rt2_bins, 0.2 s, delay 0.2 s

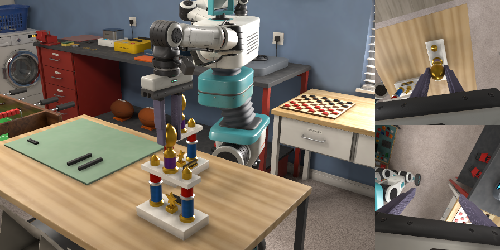R 138 -507 1093, 0 0 -100, 0 -100 0, 128. L -68 773 1104, 0 0 -100, 36 93 0, 39. Base. Camera -508 1646 1506, 38 -85 -35, -92 -40 -1

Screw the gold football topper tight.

0 128 128 128 128 128 128 0 128 128 128 128 128 103 189 128 128 128
